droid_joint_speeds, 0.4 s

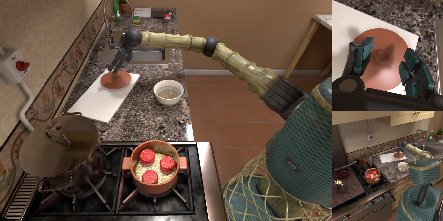R joints 125 92 70 92 67 76 36, 660 -893 1017, 46 -34 -82, -60 -80 0, 61. Torso joints 554. Base. Camera 784 81 1638, -29 -62 -72, -91 41 1

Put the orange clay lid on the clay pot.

[-0.07, -0.02, -0.11, -0.08, 0.01, -0.19, 0.02, 0.45, 0.000, 0.000, 0.000, 0.000]
